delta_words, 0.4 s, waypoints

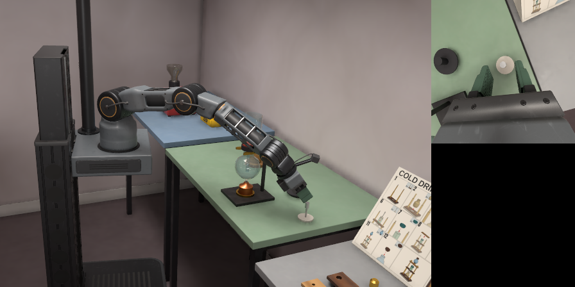R 330 699 1425, 61 78 11, 19 -1 -98, 44. Base. Camera 1578, 2 35 94, 100 -5 0

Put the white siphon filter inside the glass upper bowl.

R right 14 down 17 away 5 tipright 1 B500500500
